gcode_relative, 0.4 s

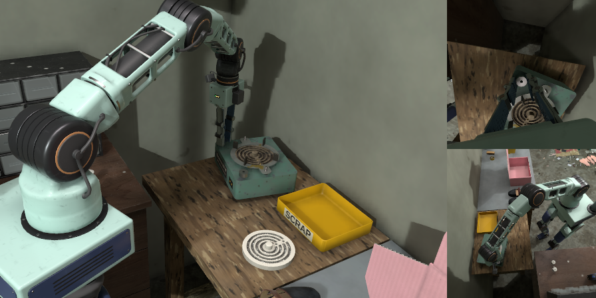R 664 144 103, 0 0 -100, 100 7 0, 25. Base. Camera -310 -622 792, 68 53 -51, 64 -77 5

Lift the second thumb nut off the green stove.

G91 G1 X0.0 Y0.0 Z-0.7 A0.0 B0.0 C0.0 S37.5
